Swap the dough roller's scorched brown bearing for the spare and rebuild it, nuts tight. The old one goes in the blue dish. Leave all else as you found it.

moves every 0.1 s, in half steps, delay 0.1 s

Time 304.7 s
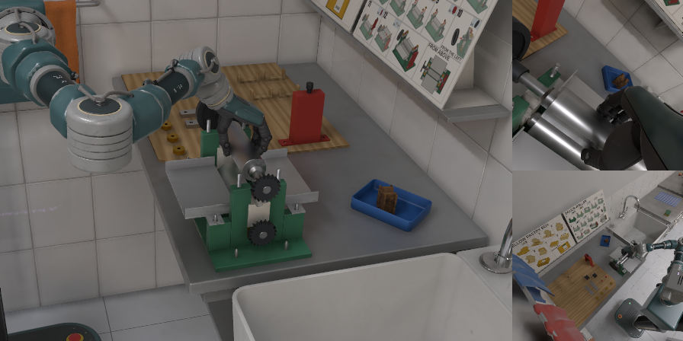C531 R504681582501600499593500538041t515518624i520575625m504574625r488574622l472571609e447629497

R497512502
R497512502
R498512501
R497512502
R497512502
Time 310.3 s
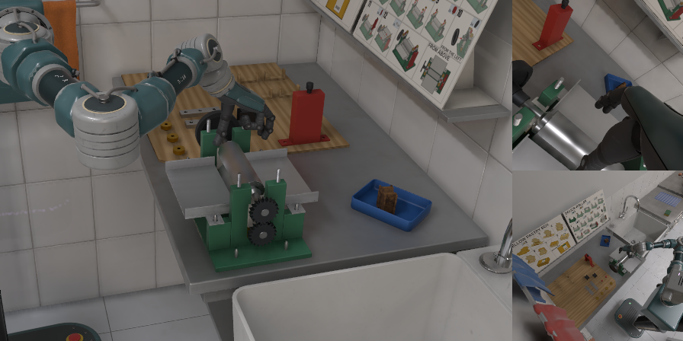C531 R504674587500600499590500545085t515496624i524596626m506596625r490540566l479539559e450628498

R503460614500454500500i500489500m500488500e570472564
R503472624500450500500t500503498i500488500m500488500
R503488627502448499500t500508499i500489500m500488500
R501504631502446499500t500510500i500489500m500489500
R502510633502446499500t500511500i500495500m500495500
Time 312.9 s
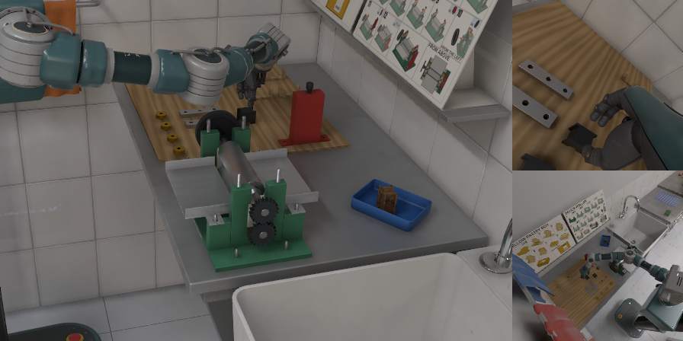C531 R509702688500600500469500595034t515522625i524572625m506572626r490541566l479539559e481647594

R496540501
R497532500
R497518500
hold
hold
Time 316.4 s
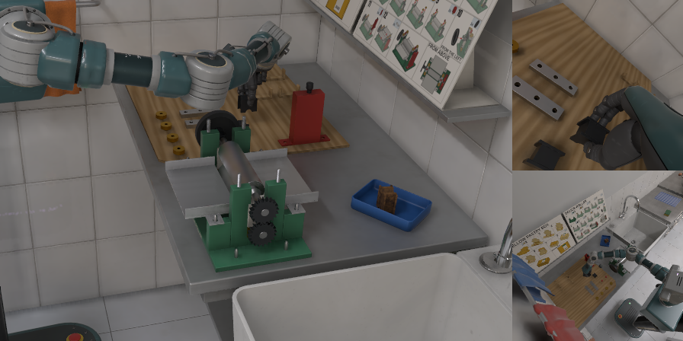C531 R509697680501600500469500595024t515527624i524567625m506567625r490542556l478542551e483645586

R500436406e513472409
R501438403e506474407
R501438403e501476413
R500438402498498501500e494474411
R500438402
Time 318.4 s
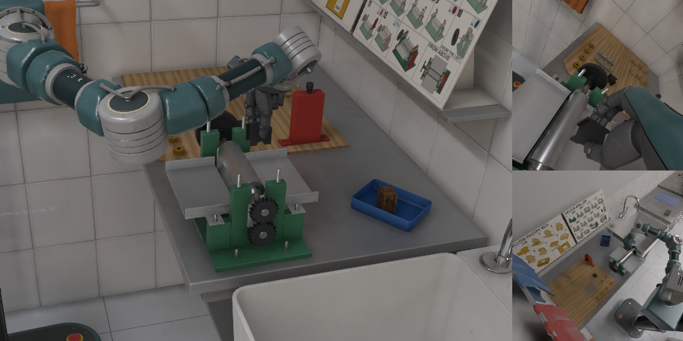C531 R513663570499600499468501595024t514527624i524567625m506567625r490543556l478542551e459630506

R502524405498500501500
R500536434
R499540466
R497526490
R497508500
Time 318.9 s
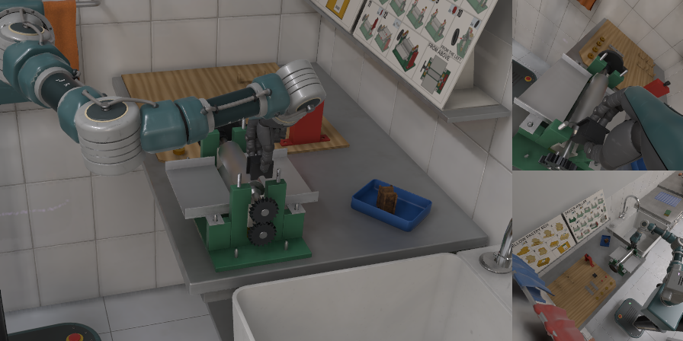C531 R513671552498600499469501595024t514527624i524567625m506567625r490543556l478542551e452631499

hold
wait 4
R498496504
hold
R497498502
hold
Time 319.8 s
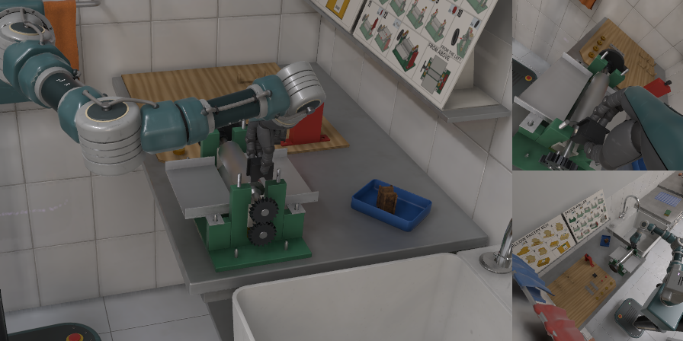C531 R513671553498600498468501595024t514527624i524567625m506567625r490543556l478542551e452631499

hold
R496510501499502498500
R496522501499504498500t502516495
R496528501
R497526500500502500500
R498524501
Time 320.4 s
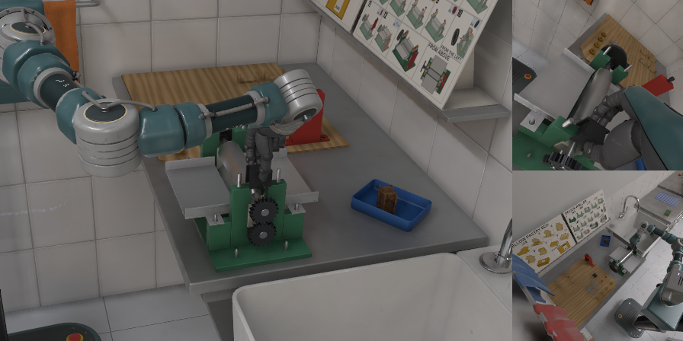C531 R513676553499600498470502595024t515527624i524567625m506567625r490543556l478542551e451632499

R497522502
R497520502
R496522501
R497522500
R496520501
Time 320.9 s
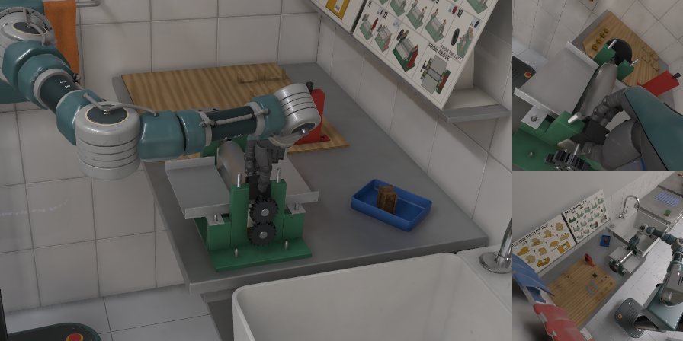C531 R513682553499600498470502596024t515527624i524567625m506567625r490543556l478542551e450633499

R497512502
hold
hold
Rt501508498i500496499m500496499
Rt500501500i500500501m500499500
Rt500499500i500501500m500501500
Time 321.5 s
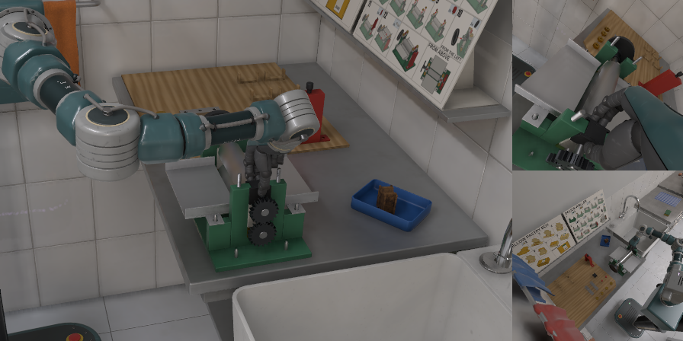C531 R513684553499600498470502596025t515527624i524567625m506566625r490543556l478542551e450633499

Rt500499500i500502500m500502500
Rt500499500i500503500m500503500
Rt500498500i500503500m500503500
Rt500497500m500503500
hold
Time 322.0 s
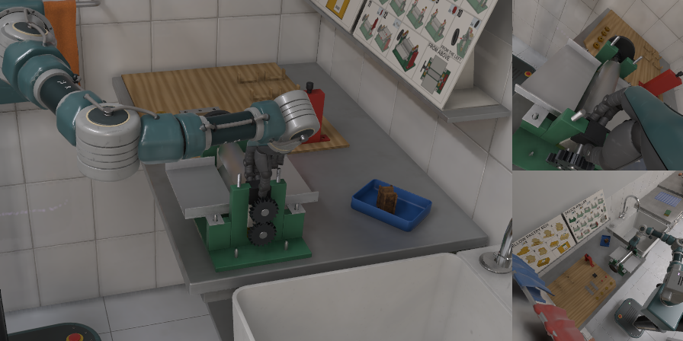C531 R513684553499600498470502596031t515524624i524570626m506569625r490543556l478542551e450633499

Rt500499500
Rm500502500
Rm500503500
hold
R497488502
R496468505m500502501
R494450525r500500501l500500501
R493444559i500501500r500499504
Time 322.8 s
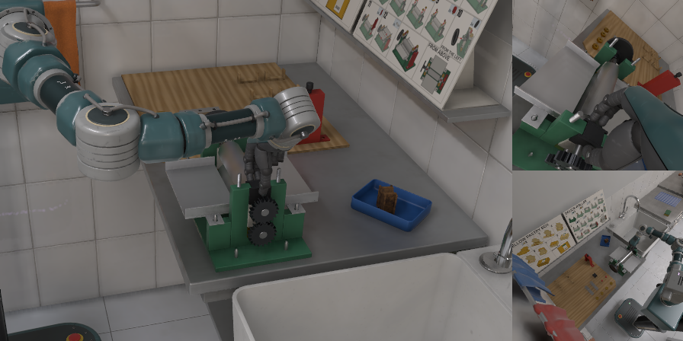C531 R513682553499600498471502596034t515522624i524571625m506573625r490543556l478542551e450633499

R490450594m500499500l501498505e534492524
R489466620r500498507l500499503e545492536
R488474631r500500504l501498505
R486478635502500499500r500500503l500499504
R485476633r500500502l501499504
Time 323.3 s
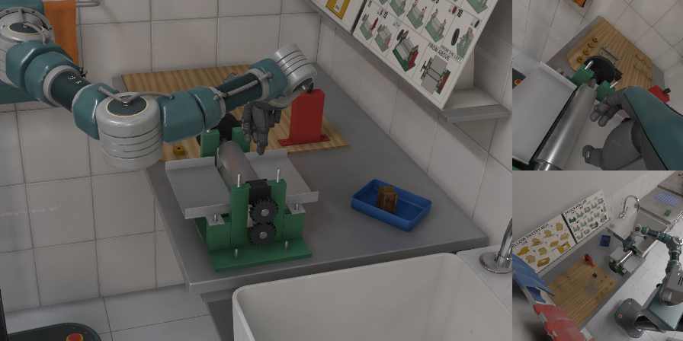C531 R511671577499600497470502595035t515522624i524572625m506572626r490541563l478540556e460631506

R485476633r500499503
R486484632r500500502e556496573
R486500632502498499500r500500501e554500579
R486518632e549506583
R487532629e545510587
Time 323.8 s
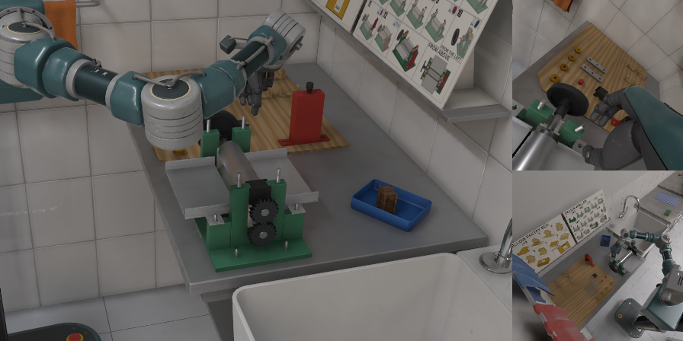C531 R509667611499600498470502595035t515522624i524572625m506572626r490541566l479539560e474631524

R486548625502500499500
R487562617
R487574611
R489576610503500498500e519536589
R488576608e514534593
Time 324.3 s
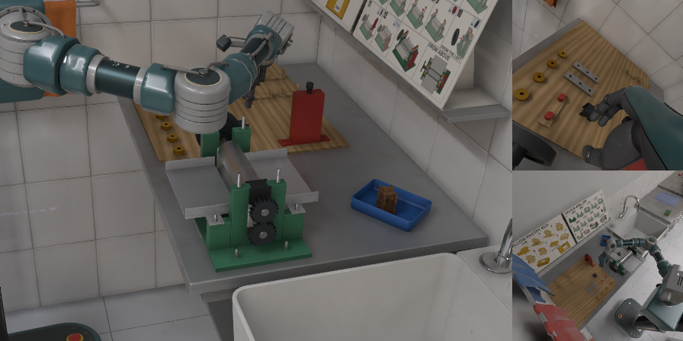C531 R506680642499600498469501595035t515522624i524572625m506572626r490541566l479539560e484637547

R490574604e508534595
R490566589
R493548566
R495530539
hold
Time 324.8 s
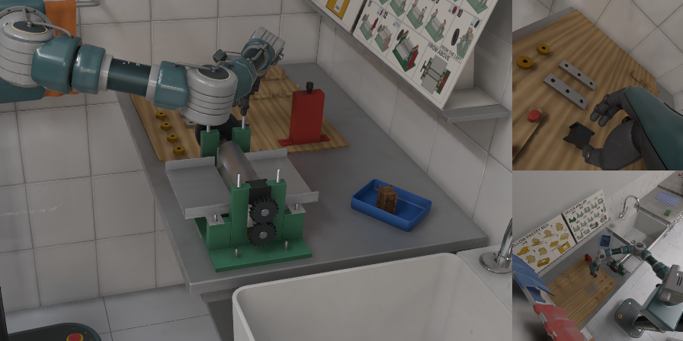C531 R504697667500600499469501595035t515522624i524572625m506572626r490541566l479539560e486644569

hold
hold
hold
hold
R497514502
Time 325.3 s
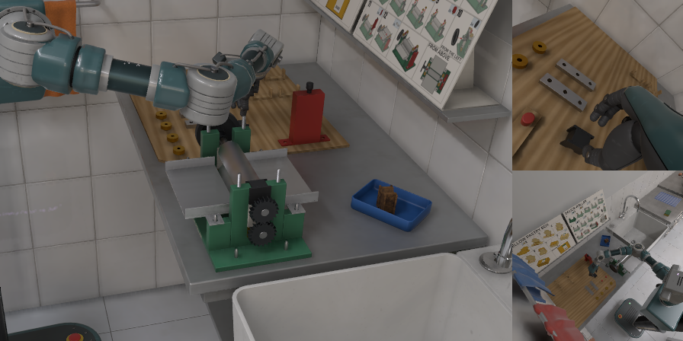C531 R504699668500600500469500595035t515522624i524572625m506572626r490541566l479539560e485645570

R497528502502498499500
R497538502
R498538501
R497538500
R497534500
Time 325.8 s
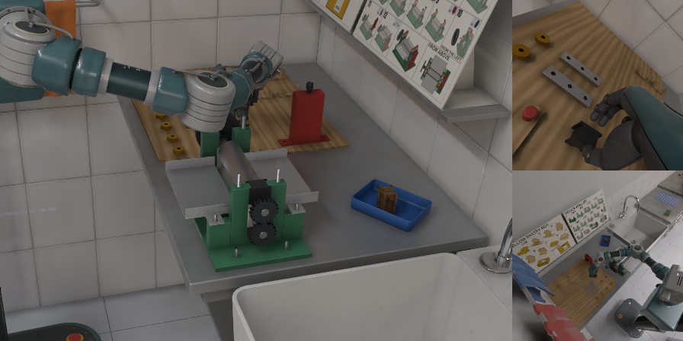C531 R504707669500600500469500595035t515522624i524572625m506572626r490541566l479539560e484649571

R497520500
hold
R498498501
hold
Rt500503500i500497500m500496500
Rt500505500i500495500m500494500
Ri500495500m500494500
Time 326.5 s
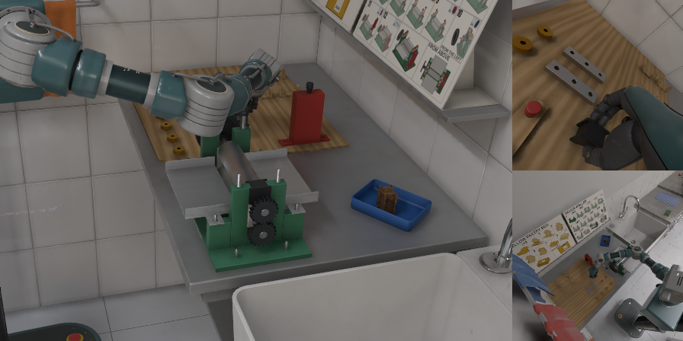C531 R504710669501600500469500595033t515523624i524571625m506571626r490541566l479539560e484652572

Rt500505500i500495500m500494500
Rt500501500i500499500m500498500
R497498500t501508498i499497499m500497498r500500499l500500499
Rt501514496i499495498m500494497r500500497l500500497
Rt502517495i499493498m499492497l501500497
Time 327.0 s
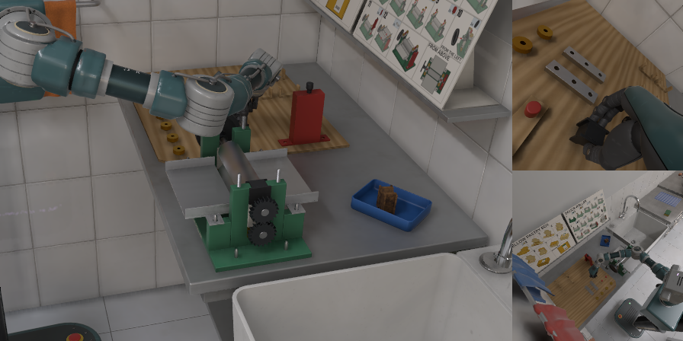C531 R504710669501600500469500595026t515526624i524567625m507567626r490541565l479539559e484652572

R498496501r500500497
R498488501t501515496i499492498m499491497r500500497l501501497e504488505
R497476502i499491498
R496468501r500500497
R496470501r500501497l500500498
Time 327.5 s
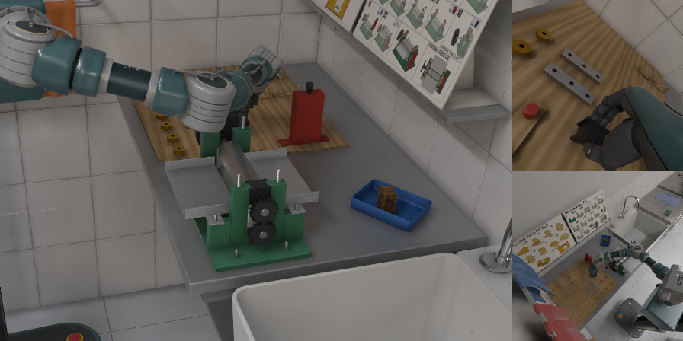C531 R504707669501600500469500595024t515527624i524567625m506566626r490541560l479540555e484650571

R498478501
hold
Ri499492498m500492497r499501498l500501498
hold
R496500501
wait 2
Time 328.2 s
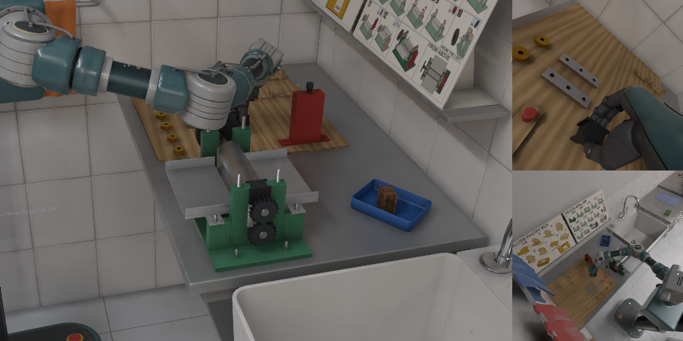C531 R504704669501600500469500595024t515527624i524567625m506566626r490542556l478541551e485648571

R497500500
hold
R496500501
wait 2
R496484485
R493464468
R491440446
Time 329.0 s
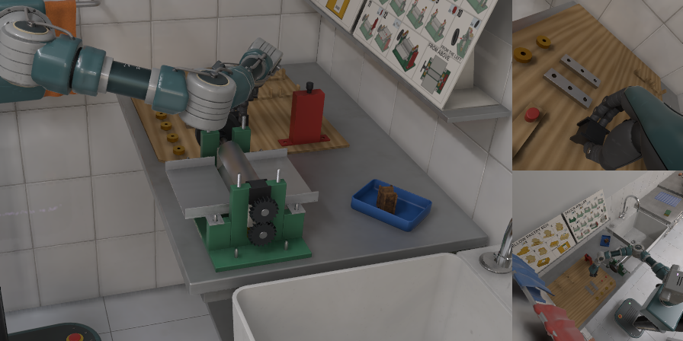C531 R504702667501600500469500595024t515527624i524567625m506566626r490542556l478541551e485648570

R488424433498500501500
R488416423t500515496r500501499l500501500e500456429
R487414421e495454425
R487414421e490460429
R487412421e485462428
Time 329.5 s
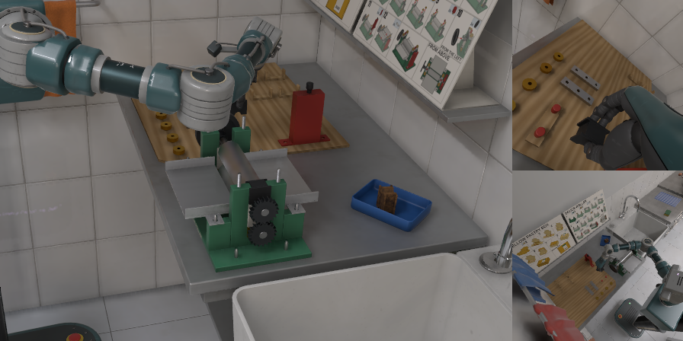C531 R502683648501600500469500595024t514527624i524566625m506566626r490543556l478542551e485638552

R487418419500498503500
R487424414
R485444403498500504500
R485464395
R485492395
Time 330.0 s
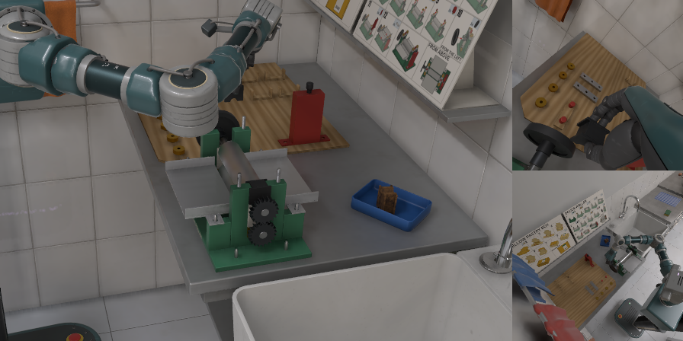C531 R498665625499600500469500595024t514527624i524566625m506566626r490543556l478542551e479631532

R486516407e454506427
R490536435e463504445
R494542466e479512473
R497528490e491514489
R497510500e496502495
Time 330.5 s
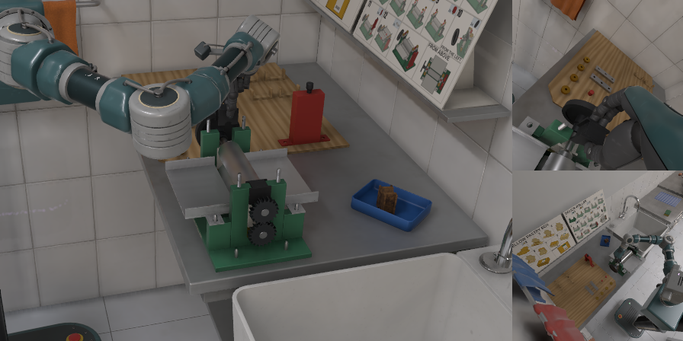C531 R496671608498600500468500595024t514527624i524566625m506566626r490543556l478542551e469632516

Re498500497
hold
hold
R497512502498502501500
R497524502498504501500
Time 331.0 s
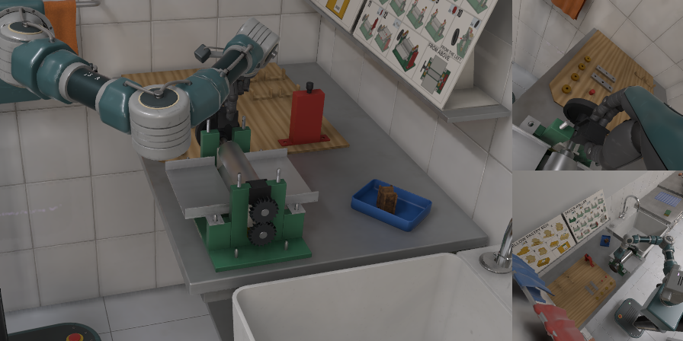C531 R496672608498600500468500595024t514527624i524566625m506566626r490543556l478542551e469633516

R497528502
R496524501
R497522500
R497524500
R498524501
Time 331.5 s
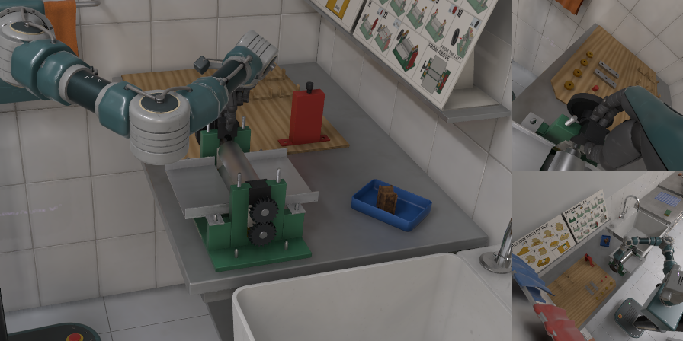C531 R496679608498600499470500595024t514527624i524566625m506566626r490543556l478542551e468635515

R497522502
R497522502
R497520502
R498512501
R496504501
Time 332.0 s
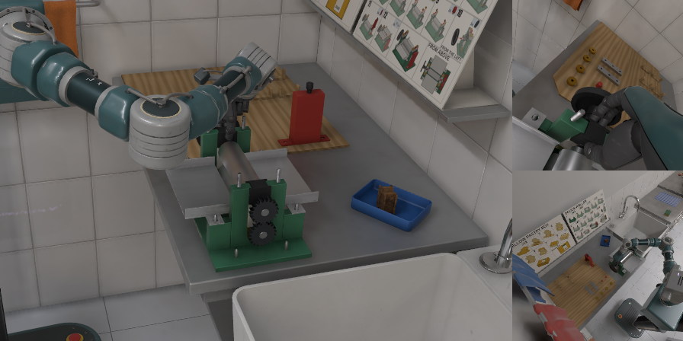C531 R496684608498600499470500595024t514527624i524566625m506566625r490543556l478542551e468637515

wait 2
Rt501512497i499494498m500494498
Rt500504499i500498499m500498499
Rt500499500i500501500m500501500
Rt500499500i500502500m500501500
Rt500498500i500502500m500502500
R498500501t500498500i500503500m500502500
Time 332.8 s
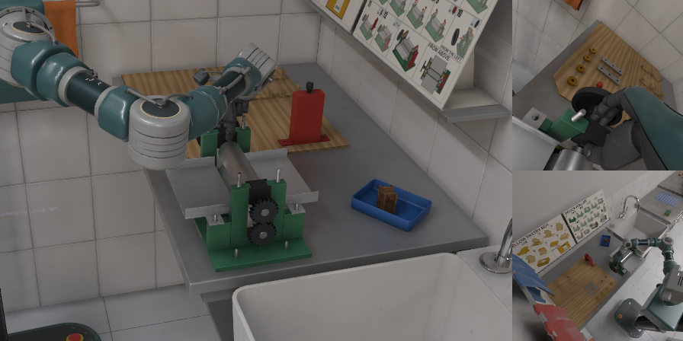C531 R496685608498600499470500595028t514525624i524568625m506568625r490543556l478542551e468637515

Rt500495500i500505500m500506500r500499501l500499501
Rt501494500m500505500r500499502l500500503
Rt501494500r500498506l501498505
Rt501494500r500499504l501499503
Rt501494501r500498504l501498505
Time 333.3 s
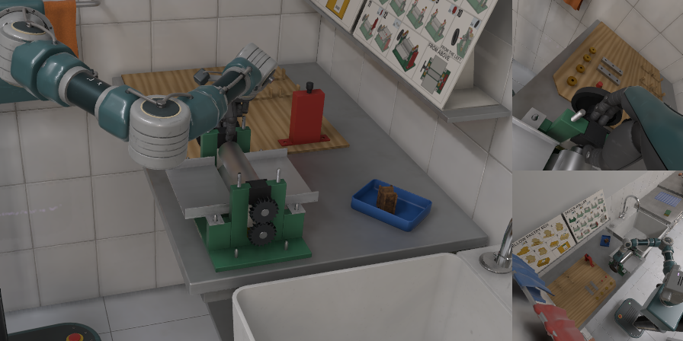C531 R496685608498600499470500595036t515522624i524573625m506573625r490541560l478540555e468637516

Rr500498503
R497496500t501494501r500499503
R497482500t500493501r500500502l500500502
R497462502r500500502
R495440519r500500502e511476511
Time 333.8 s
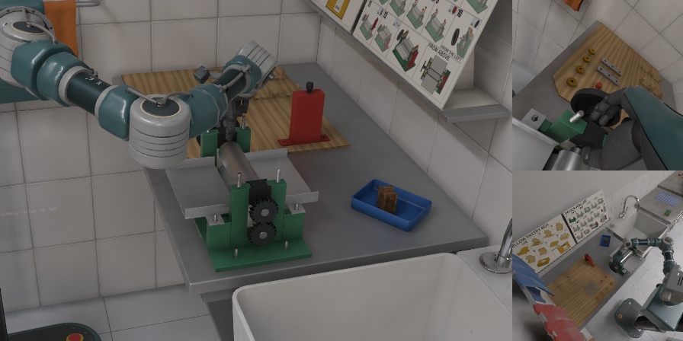C531 R496682608498600499470500595041t516517625i524573625m506574625r490539564l478539559e468637515

R488430543t500503500r500501501
R482446578t500505500r500501501
R478472606499500498500
R475500618e549496586
R474522616
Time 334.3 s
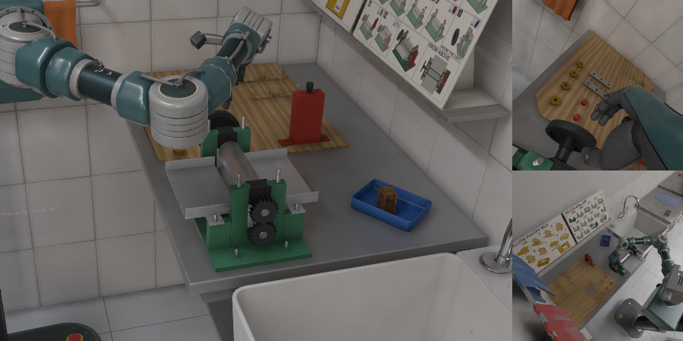C531 R493670625498600499470501595038t515520625i524573625m506574625r490540566l478539560e475633526

R475546608502500499500
R477562604
R477570601
R477572601502500496500e516532586
R477574601e512530590
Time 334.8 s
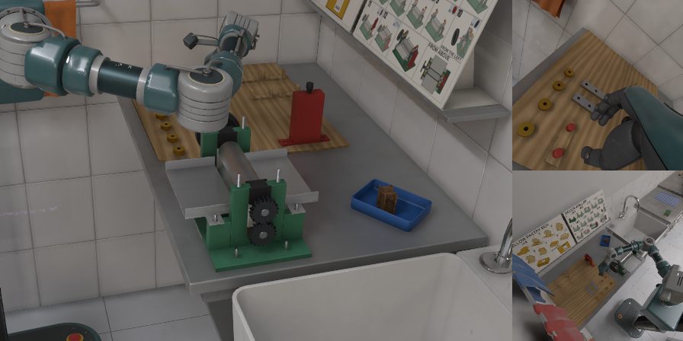C531 R488684653498600499470501595038t515520625i524573625m506574625r490540566l478539560e484637548

R479572600e506532592
R479568597e499536590
R480562589e493534586
R486550569
R488536547
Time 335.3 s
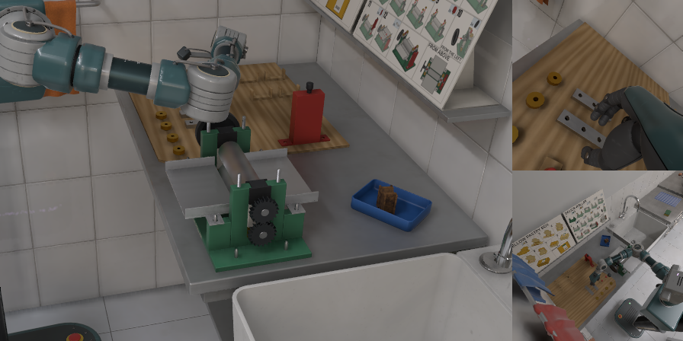C531 R483701677500600499470501595038t515520625i524573625m506574625r490540566l478539560e485645572

R494518522
R496506508
hold
R497500500502500499500
hold
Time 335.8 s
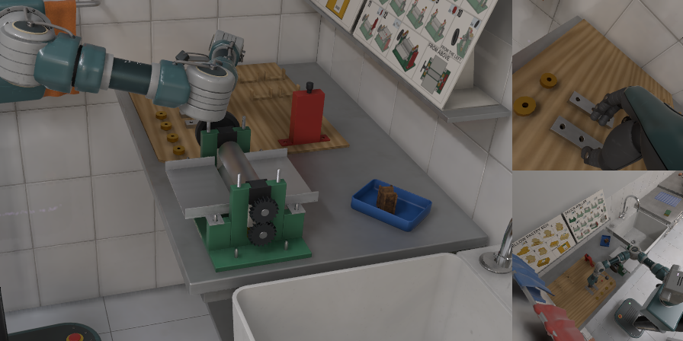C531 R483704681500600499470501595038t515520625i524573625m506574625r490540566l478539560e484648578

hold
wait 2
R500498503
R501498502
hold
hold
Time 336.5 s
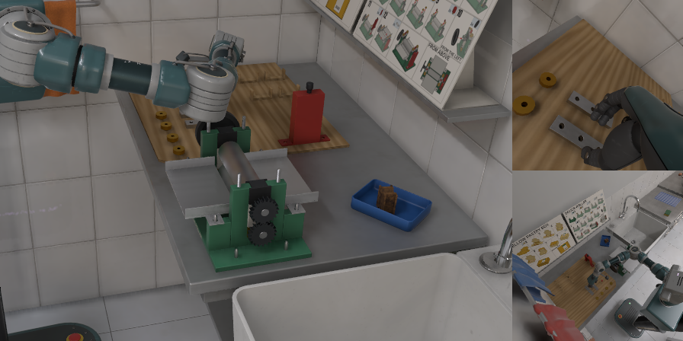C531 R483704681500600500470500595038t515520625i524573625m506574625r490540566l478539560e484648578

hold
R497512502500502500500
R497526502500504500500
R497538502499504498500
R497542502
R497540502500502500500
